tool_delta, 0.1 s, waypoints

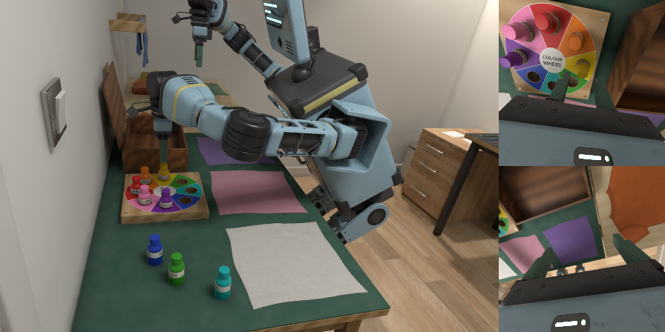R -167 230 1303, 0 100 0, -19 0 98, 110. L -208 441 912, 0 100 -1, -18 1 98, 44. Base. Camera 551, 5 44 89, 99 -11 0

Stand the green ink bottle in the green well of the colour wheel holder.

R500500500 L498470478500500500500 B499500500
